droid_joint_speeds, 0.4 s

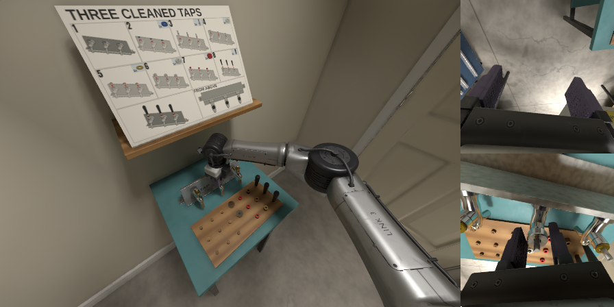R joints 90 22 -98 75 -88 82 -167, 618 -106 911, 0 0 -100, 65 -76 0, 34. L joints -7 122 28 121 127 -89 40, 356 353 1175, 0 0 -100, 0 -100 0, 94. Torso joints 352. Base. Head -19 44. Camera 238 -27 1425, 68 -23 -69, -32 -95 0

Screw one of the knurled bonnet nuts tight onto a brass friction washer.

[0.00, 0.00, 0.00, 0.00, 0.00, 0.00, 0.00, 1.00, 0.00, 0.00, 0.00, 0.00, 0.00, 0.00, 0.00, 0.00, 0.000, 0.000, 0.000, 0.000, 0.00, 0.00]
